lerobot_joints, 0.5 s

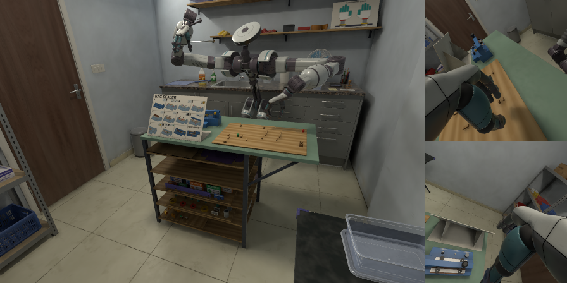R joints 128 48 -52 109 -102 112 -127, 649 -221 1370, 0 0 -100, 100 0 0, 119, tips 21 -14 152, 30 130 154, 6 130 155. L joints 105 96 -87 118 120 -60 -65, 488 446 931, 1 0 -100, -27 96 0, 40, tips 22 -27 153, 34 -88 154, 9 -88 154. Torso joints 421. Base. Camera 1874 995 1395, -71 -57 -41, -61 79 -4
{"right_j1.pos": 128.2, "right_j2.pos": 48.4, "right_j3.pos": -51.7, "right_j4.pos": 109.4, "right_j5.pos": -101.7, "right_j6.pos": 111.6, "right_j7.pos": -127.1, "right_grip.pos": 100, "right_thumb_x.pos": 21.3, "right_thumb_y.pos": -13.6, "right_thumb_z.pos": 151.9, "right_index_x.pos": 30.0, "right_index_y.pos": 129.6, "right_index_z.pos": 153.6, "right_middle_x.pos": 5.7, "right_middle_y.pos": 130.3, "right_middle_z.pos": 154.5, "left_j1.pos": 105.3, "left_j2.pos": 96.5, "left_j3.pos": -86.8, "left_j4.pos": 117.8, "left_j5.pos": 120.0, "left_j6.pos": -60.2, "left_j7.pos": -64.6, "left_grip.pos": 34, "left_thumb_x.pos": 21.7, "left_thumb_y.pos": -27.3, "left_thumb_z.pos": 153.4, "left_index_x.pos": 33.8, "left_index_y.pos": -87.8, "left_index_z.pos": 154.3, "left_middle_x.pos": 9.3, "left_middle_y.pos": -87.9, "left_middle_z.pos": 154.0, "t1.pos": 421.1, "forward.pos": 0.0, "left.pos": 0.0, "turn_left.pos": 0.0}

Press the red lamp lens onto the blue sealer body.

{"right_j1.pos": 128.1, "right_j2.pos": 48.4, "right_j3.pos": -51.8, "right_j4.pos": 109.5, "right_j5.pos": -101.7, "right_j6.pos": 111.5, "right_j7.pos": -127.1, "right_grip.pos": 100, "right_thumb_x.pos": 21.2, "right_thumb_y.pos": -13.5, "right_thumb_z.pos": 151.9, "right_index_x.pos": 30.0, "right_index_y.pos": 129.5, "right_index_z.pos": 153.6, "right_middle_x.pos": 5.7, "right_middle_y.pos": 130.2, "right_middle_z.pos": 154.5, "left_j1.pos": 106.4, "left_j2.pos": 102.9, "left_j3.pos": -91.5, "left_j4.pos": 106.0, "left_j5.pos": 126.5, "left_j6.pos": -67.8, "left_j7.pos": -83.3, "left_grip.pos": 34, "left_thumb_x.pos": 21.5, "left_thumb_y.pos": -27.4, "left_thumb_z.pos": 153.4, "left_index_x.pos": 33.8, "left_index_y.pos": -87.8, "left_index_z.pos": 154.2, "left_middle_x.pos": 9.3, "left_middle_y.pos": -87.9, "left_middle_z.pos": 154.0, "t1.pos": 422.3, "forward.pos": 0.0, "left.pos": -0.2, "turn_left.pos": 0.0}
